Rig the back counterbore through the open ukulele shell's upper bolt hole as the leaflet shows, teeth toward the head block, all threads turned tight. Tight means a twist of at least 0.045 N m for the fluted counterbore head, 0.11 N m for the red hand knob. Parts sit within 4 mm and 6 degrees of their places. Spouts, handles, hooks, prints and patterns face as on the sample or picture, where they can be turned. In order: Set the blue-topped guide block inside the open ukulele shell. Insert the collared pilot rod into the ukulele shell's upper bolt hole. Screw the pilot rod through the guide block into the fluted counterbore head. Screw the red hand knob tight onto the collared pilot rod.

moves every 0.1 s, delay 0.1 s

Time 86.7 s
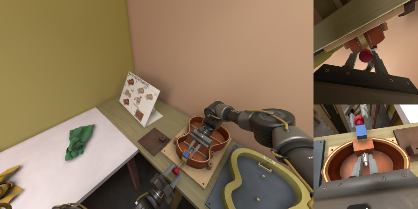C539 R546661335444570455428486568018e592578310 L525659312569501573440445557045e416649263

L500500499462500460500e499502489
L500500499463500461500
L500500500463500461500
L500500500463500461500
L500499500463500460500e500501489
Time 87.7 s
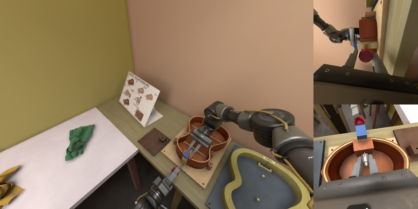C539 R546661335444570455428486568018e592578310 L524659312569500573486598513045e416651249

L500500500462500461500
L500500499463500461500e503501487
L500500499463500460500
L500500500463500461500
L500500500468500467500
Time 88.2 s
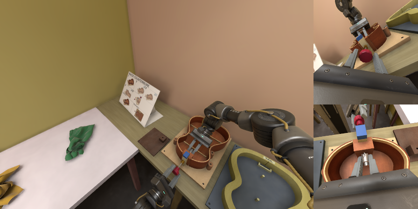C539 R546661335444570455428486568018e592578310 L525659312569500572546577456045e418652242

L500500500474499473486e503500492
L500500500484499483500
L500500500493500492500
hold
hold
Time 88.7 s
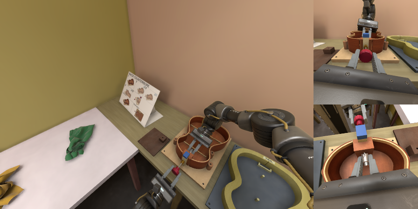C539 R546661335444570455428486568018e592578310 L525659312569501573571520433035e419652238

L500500500500500500495
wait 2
L500500500510500510500
L500500500521500522500
L500500500530500532500
L500500500535500537500
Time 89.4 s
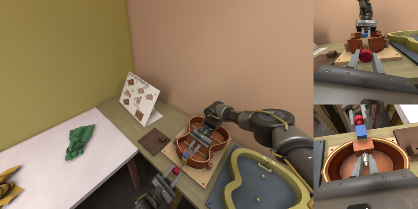C539 R546661335444570455428486568018e592578310 L525659312569501573567540437035e418652239

L500500500538501540500e495499517
L500500500538501540500
L500500500538500541500
L500500500538500540500e497498516
L500500500539501541500
